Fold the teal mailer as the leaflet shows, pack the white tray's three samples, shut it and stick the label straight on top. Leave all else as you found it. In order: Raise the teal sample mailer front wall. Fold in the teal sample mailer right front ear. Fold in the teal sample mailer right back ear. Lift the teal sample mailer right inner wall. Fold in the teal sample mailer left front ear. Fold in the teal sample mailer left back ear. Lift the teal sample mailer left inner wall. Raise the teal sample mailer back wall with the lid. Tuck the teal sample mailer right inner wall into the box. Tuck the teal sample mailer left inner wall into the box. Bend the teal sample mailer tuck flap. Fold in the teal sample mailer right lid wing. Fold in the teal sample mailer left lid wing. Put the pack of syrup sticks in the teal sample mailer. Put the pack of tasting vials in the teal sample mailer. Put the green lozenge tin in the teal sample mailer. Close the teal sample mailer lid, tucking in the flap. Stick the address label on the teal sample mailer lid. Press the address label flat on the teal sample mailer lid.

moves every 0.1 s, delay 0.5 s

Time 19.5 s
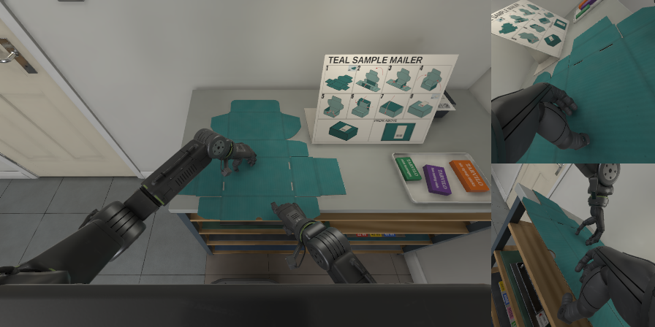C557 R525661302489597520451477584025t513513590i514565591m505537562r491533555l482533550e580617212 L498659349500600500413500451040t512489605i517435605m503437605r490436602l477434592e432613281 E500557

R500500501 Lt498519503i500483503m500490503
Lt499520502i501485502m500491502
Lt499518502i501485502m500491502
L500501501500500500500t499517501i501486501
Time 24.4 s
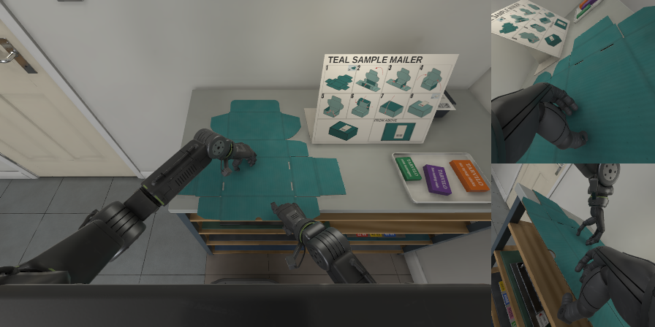C557 R524661302489597520451477584025t513513590i514565591m505537562r491533555l482533550e579617211 L498659349501600501413501451037t512486604i518437605m503436605r490437602l477435592e431613281 E500557

R500504503501499501500 Lt501501501m500501501
R500508505 Lt501500501i499499501
R500512506 L497512498t502498500m500501500
R499514507 Lt502497499
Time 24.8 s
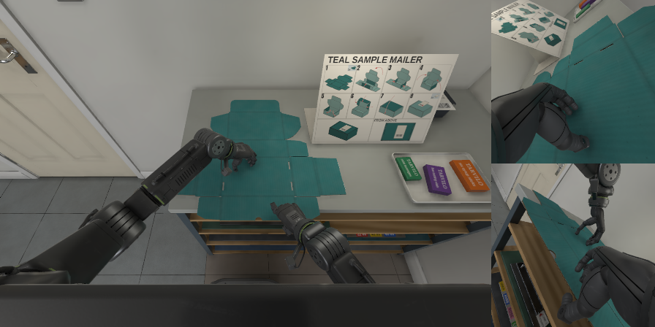C557 R524661302489597520451477584025t513513590i514565591m505537562r491533555l482533550e579617211 L498659349500600500413500451044t510493605i519436605m503436605r490437602l477435592e431613281 E500557

R499510512 Lt503496499i499500500
R499505517 Lt504494499
R500501521i499502502 Lt504493500
R500498522500500501500 Lt505492500i500502500
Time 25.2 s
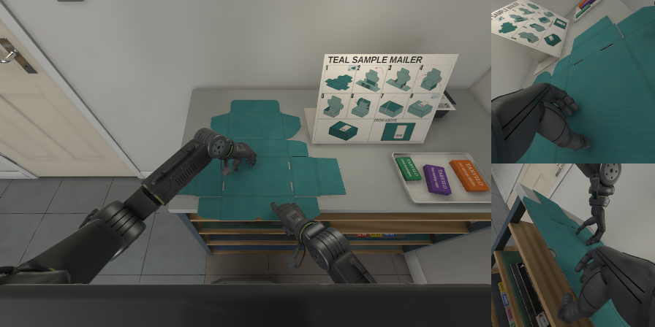C557 R524663303488597521451476584025t513513590i514565591m505537562r491533555l482533550e580618213 L498659349500600500413500451043t510492606i518436606m503436606r490437602l477435592e431613282 E500557

R501493518503500503500i499503503 Lt505491500
R501486515506500504500i499504503 Lt506490500i500503500
R501478512 Lt506488500
R500471512i500500499 Lt506487500i499504500
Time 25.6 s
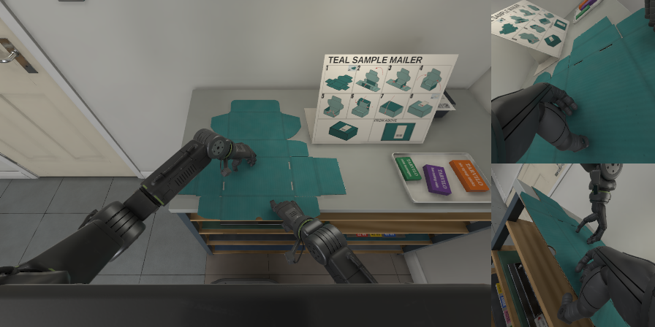C557 R524665307488597521451476584024t513513590i514563589m505537562r491533555l482533550e580619215 L498659349501600501413501451043t510491604i518434606m503437605r490437602l477435592e432613282 E500557

R499467518500500499500t498502499 Lt506486499
R499467524498500498500i500499499 Lt507486499i499506499
R499470533496500498500t498503498 Lt507485498
R499476540496500498500t499503498 Li500507499
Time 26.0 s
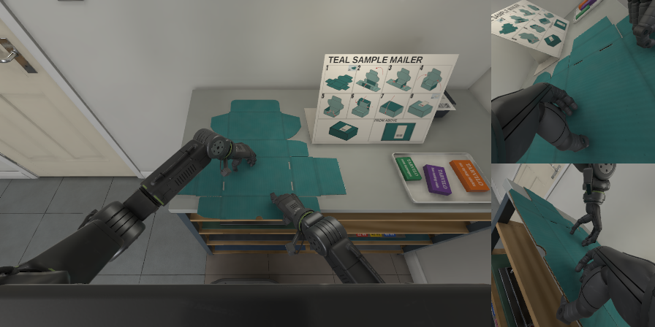C557 R525662311485596524451471583027t514512591i513566593m505537562r491533555l482533550e581619219 L498659349501600501413501451043t510491604i518434606m504437605r490437602l477435592e431613281 E500557

R499484545495500498500t500504498 Lt507485498i500506499
R499493547495500497500
R499503545496500497500 Li500505500
R499510541497500498500
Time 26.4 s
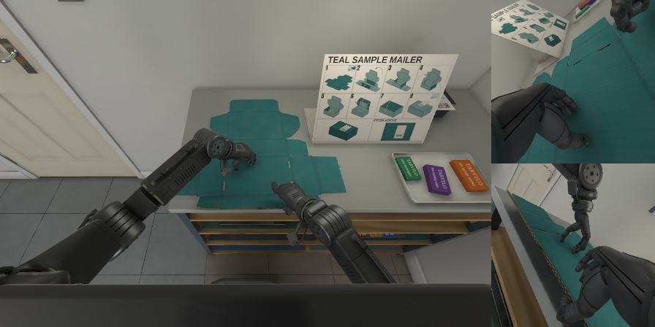C557 R525651318486596524451472583028t513512591i513566591m505537562r491533555l482533550e581621226 L498659349500600501413500451040t511488604i517435605m503437605r490437602l477435592e431613282 E500557

R499513533498500499500 Li501500501
R500514525 Lt503491500
R500512517 Lt502494500i501498501
R500510511t499501500 Lt501496500i501497501
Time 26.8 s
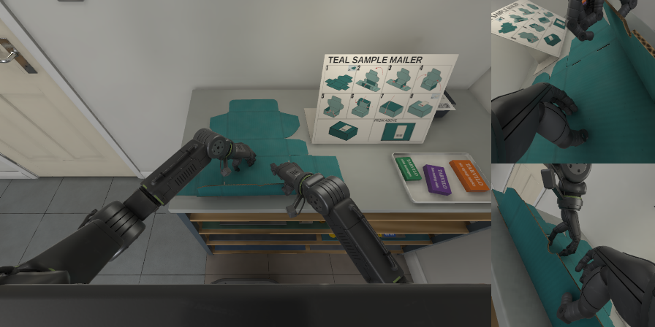C557 R524648330488597520451477584026t514513590i513566591m505537562r491533555l482533550e580622238 L498659349500600501413500451033t514483604i517440604m504436605r490437602l477435592e431613281 E500557

Rt499501500 L499511498499500501500t500498501i501497501
R500500500 L500501502500500500500t500500501i501497501
Lt500502501i501496501
Rt497501500 Lt500504500i501496500
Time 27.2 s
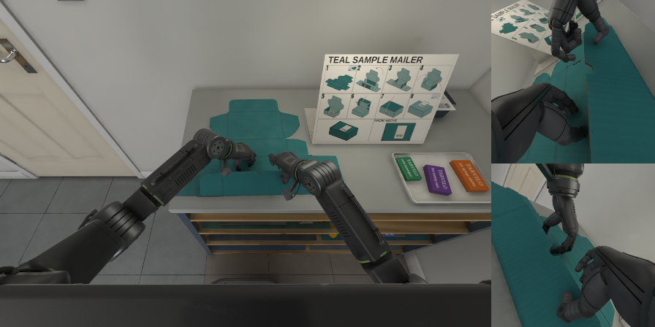C557 R524652340489598518450479584025t515514590i513566591m505537562r491533555l482533550e578623249 L498659349501600501413501451027t516478604i517441605m504436605r490437602l477435592e432613281 E500557

Lt499505500
Lt498505500i500497500
Rt499499500 Lt497506500i500497500
R500503500 L499504497t497507500m500499500
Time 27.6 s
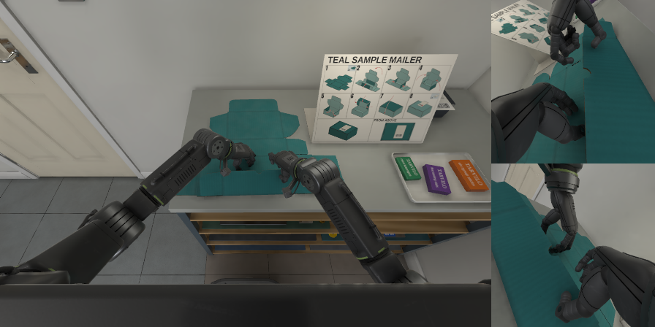C557 R524652340489598518450479584025t515514590i513566591m505537562r491533555l482533550e577623249 L498659349500600501413501451027t515477605i518439606m503437605r490437602l477435592e431613281 E500557

R501506502t499499501 L499509496499500501500t497507500i499498500
R501508503t499499501 L499511496i499499500
L499511496t497507501
Rt500498501
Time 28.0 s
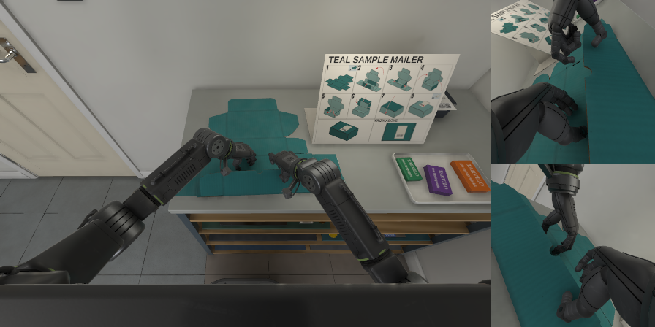C557 R524652340489598518450479584024t514515590i513566591m505537562r491533555l482533550e577623248 L498659349501600501413501451031t515480604i518436605m503437605r490437602l477435592e431612280 E500557

Rt499498501 Lt499508501i501500500
Rt499497501 Li501501501
Lt500509502
Rt498497501 Lt500510502i501501501
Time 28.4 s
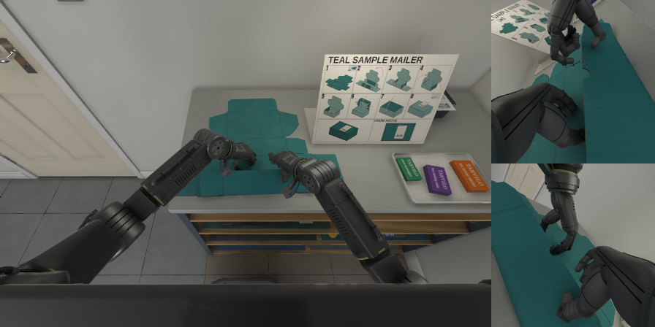C557 R524652341489598518450479584024t515515590i513566591m505537562r491533555l482533550e577623250 L498660349501600501413501451033t512482603i517435605m503437605r490437602l477435592e432613281 E500557

Li502501501
Rt498498501 Lt501511501
Li502501500
Lt501512501
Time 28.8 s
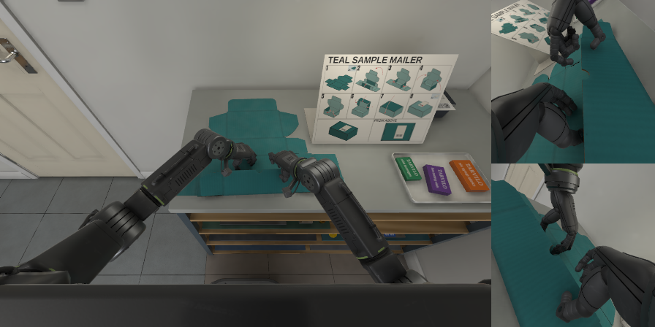C557 R524652341489598518450479584025t515514590i513566591m505537562r491533555l482533550e577623250 L498659349501600501413501451033t511482604i517436605m503437605r490437602l477435592e432613281 E500557

hold
Lt501512501
Rt498499501 Lt501513501
Lt502513501
Lt502514501
Lt502514500
hold
Lt503515500
